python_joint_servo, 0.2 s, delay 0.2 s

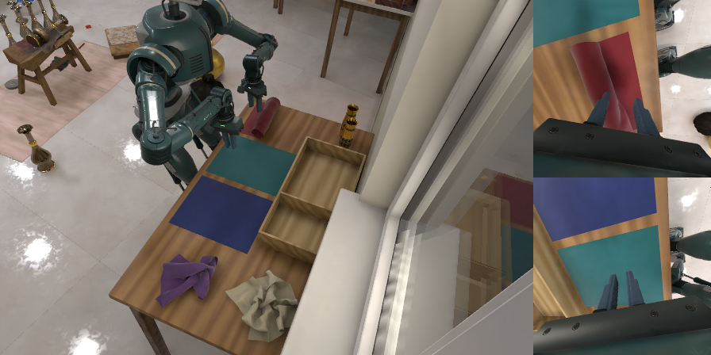R joints 78 63 -87 142 71 -89 -7, 319 -210 121, 17 -2 -99, -98 8 -17, 16. L joints 51 33 -70 131 56 -106 146, 313 91 74, 11 -2 -99, -86 50 -10, 41. Torso joints 368. Base. Camera 694 -1137 1102, -15 63 -76, 95 31 6
right.servo_j([1.361, 1.099, -1.518, 2.474, 1.234, -1.547, -0.116])
right.gripper.move(0.016)
left.servo_j([0.887, 0.578, -1.222, 2.293, 0.983, -1.858, 2.554])
left.gripper.move(0.041)
torso.move(0.368)
base.move(0.000, 0.000, 0.000)

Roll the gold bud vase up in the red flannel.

right.servo_j([1.361, 1.099, -1.519, 2.474, 1.233, -1.546, -0.116])
left.servo_j([0.983, 0.561, -1.216, 2.147, 1.058, -1.805, 2.465])
